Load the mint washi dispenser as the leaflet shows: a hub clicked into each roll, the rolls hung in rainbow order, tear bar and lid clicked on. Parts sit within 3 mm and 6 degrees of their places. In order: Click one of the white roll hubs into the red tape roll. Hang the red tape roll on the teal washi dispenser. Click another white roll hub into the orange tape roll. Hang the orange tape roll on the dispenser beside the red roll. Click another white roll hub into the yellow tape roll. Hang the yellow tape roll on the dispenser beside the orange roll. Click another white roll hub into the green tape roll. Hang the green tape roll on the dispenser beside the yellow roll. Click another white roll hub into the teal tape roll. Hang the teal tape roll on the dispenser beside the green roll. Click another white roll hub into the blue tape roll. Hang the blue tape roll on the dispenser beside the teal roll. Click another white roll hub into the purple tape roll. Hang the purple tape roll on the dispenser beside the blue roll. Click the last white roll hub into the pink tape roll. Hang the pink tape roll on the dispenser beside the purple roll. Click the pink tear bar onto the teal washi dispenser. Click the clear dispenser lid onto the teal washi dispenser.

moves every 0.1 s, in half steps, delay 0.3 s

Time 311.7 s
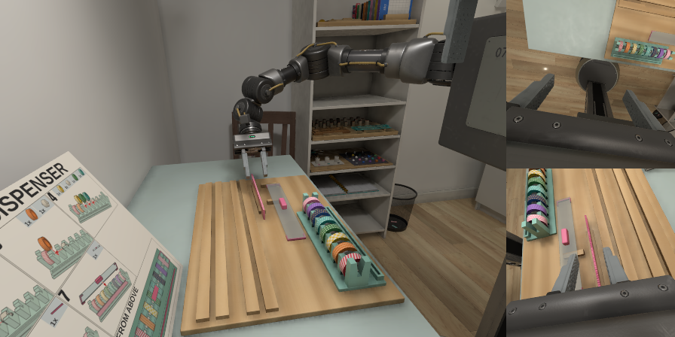C522 R499577424510571430401501487040e552502490 L555503314500600500494500600110e596425261

hold
R500510500500500500477
R500520500
R500528500
R500532500
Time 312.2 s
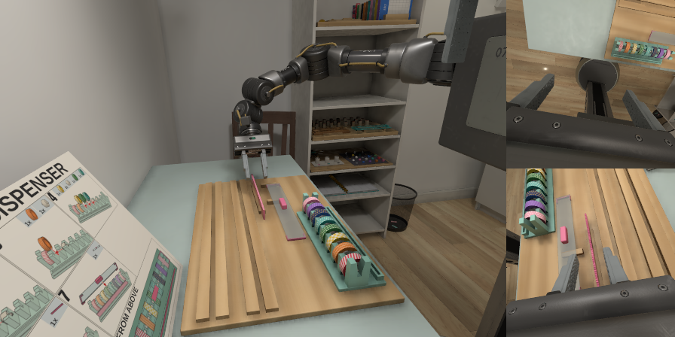C522 R499578424509571430401500486040e552503490 L555503314500600500494500600110e596425261

R500534500
R500530500
R500522500
R500514500
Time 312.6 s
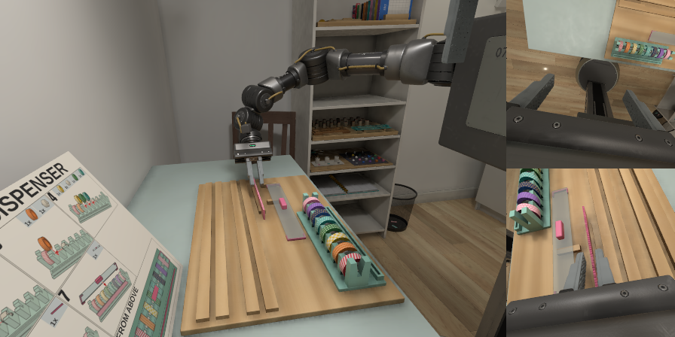C522 R499584424510571430401500486017e551506489 L555503314500600500494500600110e596425261

R500506500
hold
hold
R500500500500502500483
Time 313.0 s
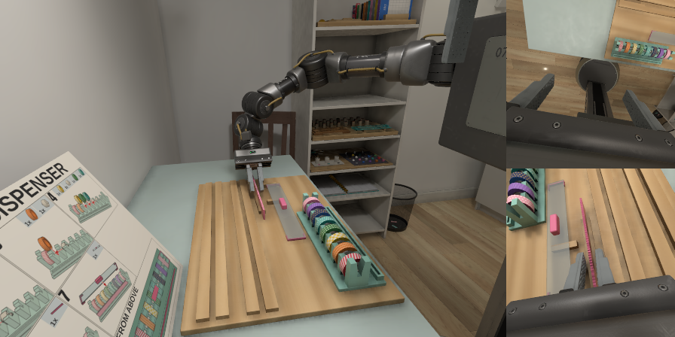C522 R499589424510571430401500486017e550509488 L555503314500600500494500600110e596425261

hold
hold
hold
hold
hold
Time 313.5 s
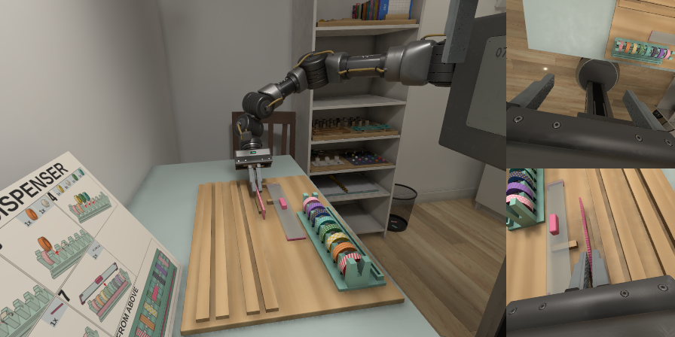C522 R499589424509571430401500487003e550509488 L555503314500600500494500600110e596425261

R500488500
R500474500
R501466497
R505460493
R518438482
